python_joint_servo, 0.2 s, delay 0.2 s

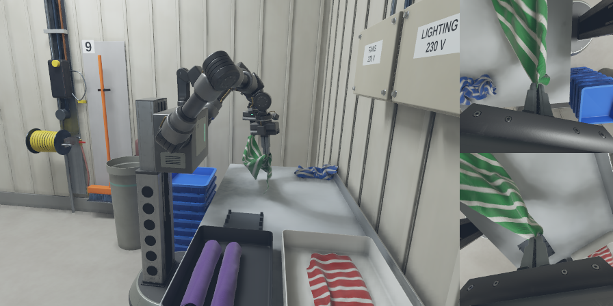R joints 141 27 -117 118 -67 33 109, 459 -195 258, 11 0 -99, 93 -35 11, 3. L joints 144 30 -112 131 -65 38 80, 381 196 258, 3 0 -100, -94 35 -3, 3. Torso joints 626. Base. Camera 468 -1401 558, -13 96 -25, 99 14 1
right.servo_j([2.466, 0.465, -2.043, 2.059, -1.167, 0.568, 1.902])
right.gripper.move(0.003)
left.servo_j([2.522, 0.529, -1.950, 2.278, -1.130, 0.671, 1.390])
left.gripper.move(0.003)
torso.move(0.626)
base.move(0.000, 0.000, 0.000)

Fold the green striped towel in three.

right.servo_j([2.328, 0.408, -2.135, 1.919, -1.113, 0.476, 1.804])
right.gripper.move(0.004)
left.servo_j([2.364, 0.491, -2.048, 2.150, -1.129, 0.533, 1.253])
left.gripper.move(0.000)
